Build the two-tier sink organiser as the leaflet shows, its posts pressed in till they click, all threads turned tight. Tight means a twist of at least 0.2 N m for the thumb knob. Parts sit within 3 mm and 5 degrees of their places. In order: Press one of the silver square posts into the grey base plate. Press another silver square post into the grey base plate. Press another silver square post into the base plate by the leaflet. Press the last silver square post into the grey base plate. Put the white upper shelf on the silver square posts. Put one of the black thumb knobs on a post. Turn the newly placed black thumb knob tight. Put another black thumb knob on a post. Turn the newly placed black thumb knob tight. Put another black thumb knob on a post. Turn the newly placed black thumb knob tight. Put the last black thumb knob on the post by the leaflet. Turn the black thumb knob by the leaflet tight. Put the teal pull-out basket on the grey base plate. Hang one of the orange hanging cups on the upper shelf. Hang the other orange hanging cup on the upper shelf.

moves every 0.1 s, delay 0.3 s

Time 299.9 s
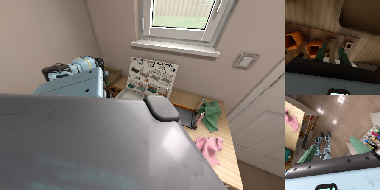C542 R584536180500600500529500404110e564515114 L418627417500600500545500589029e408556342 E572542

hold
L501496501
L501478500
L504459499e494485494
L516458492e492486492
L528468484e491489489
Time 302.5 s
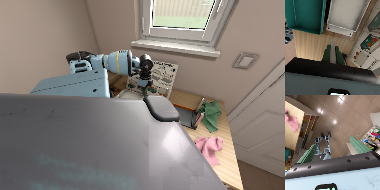C542 R584535180500600500529500404110e564515114 L508608368500600500545500589013e434548362 E572542

L530517485
L515526492
L506520496
hold
hold
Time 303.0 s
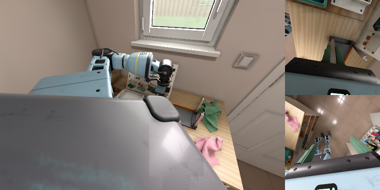C542 R584536180500600500529500404110e564515114 L529613357500600500545500589013e454548369 E572542

hold
L499505499500499501500
L499510498
L500512498
L500512500
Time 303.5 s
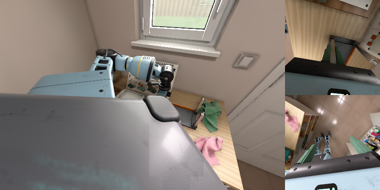C542 R584535180500600500529500404110e564515114 L530617357500600500545500589013e455549369 E572542

L500515500
L500518500
L500516500
L500513500
L500511500
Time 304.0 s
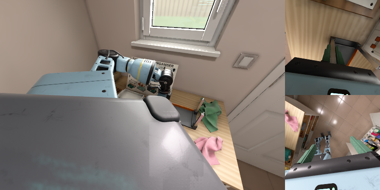C542 R584535180500600500529500404110e564515114 L530624356499600500544500590013e457550369 E572542

L500514500
L500515500
hold
hold
hold
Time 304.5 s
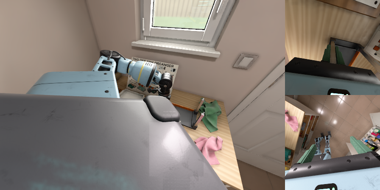C542 R584536180500600500529500404110e565515115 L530627357500600500544500590013e458550370 E572542

L500508500
L500502500
L500499500
L500496500
hold
hold
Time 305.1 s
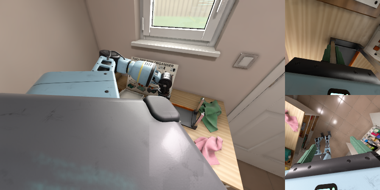C542 R583535180500600500529500404110e564515114 L529626356500600500544500590013e457550369 E572542

hold
L500501500
L500504500500500500527
hold
L500502499
hold
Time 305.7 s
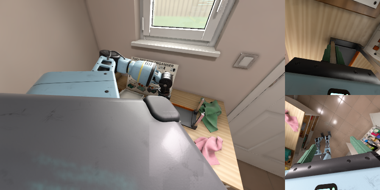C542 R583535180500600500529500404110e564515114 L530627356500600500544500590013e457550369 E572542

L500499500
L500480500
L499459501
L491455509
L482465519500501500497
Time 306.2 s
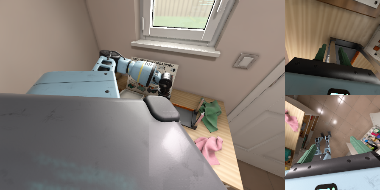C542 R584535180500600500529500404110e564515114 L529625356499600500544501590040e456550369 E572542

L474486529
Re500500500 L468504537500501500496e468502490
L465514540e470504489
L465515540500501500497e473503489
L466515538e477502490
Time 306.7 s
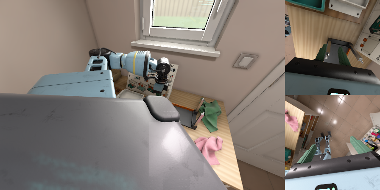C542 R584535180500600500529500404110e564515114 L521610366500600500545500589035e443548366 E572542

L466515538
L466515539500501500500
L465516539500501500495
L466515539
L466514539501501500500
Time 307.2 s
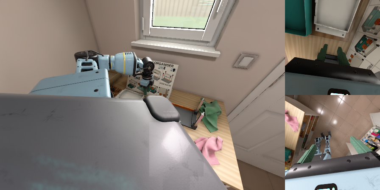C542 R584535180500600500529500404110e564515114 L503618387500600499547501588032e432549361 E572542

L466514539e497503498
L467514537e500505500
L481508522
L494503508500501500497
hold
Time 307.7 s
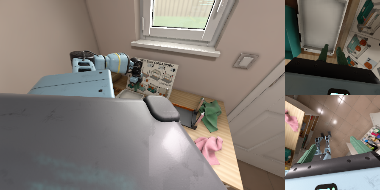C542 R584536180500600500529500404110e564515114 L484626409500600500548500588027e430549360 E572542

hold
L501499499
hold
hold
hold
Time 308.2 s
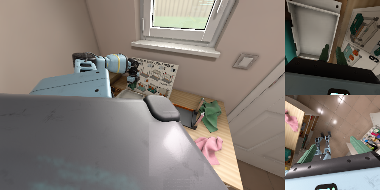C542 R584536180500600500529500404110e564515114 L482628413500600499549500587024e430550360 E572542

L500514501500499500500
L500526502
L500527501500499501500
L500523500
L500521500
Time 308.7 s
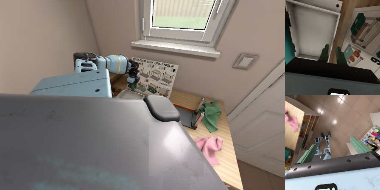C542 R584536180500600500529500404110e565515114 L482633413500600499548501588024e433550361 E572542

L500519500
L500511500
hold
hold
hold
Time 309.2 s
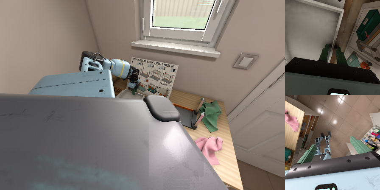C542 R584536180500600500529500404110e564515114 L482643413499600499548501588024e437550363 E572542

L500500500501500500475
hold
hold
hold
L500487501
L500465500e484500492
